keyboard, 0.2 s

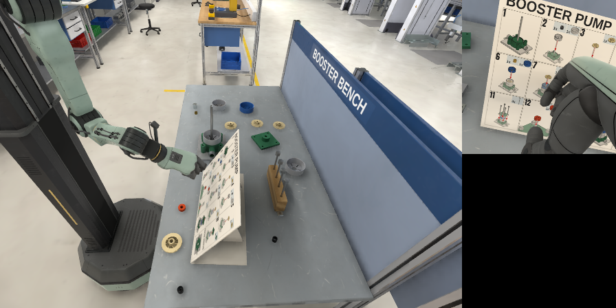R -130 660 614, 9 92 37, 98 -2 -20, 23, tips 22 26 129, 22 84 131, 8 52 89, -13 48 80. Base. Camera 808, 3 68 73, 100 -4 0

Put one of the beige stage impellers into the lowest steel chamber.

> a9 f9 s44 k1 x1 thumb 0 1 0
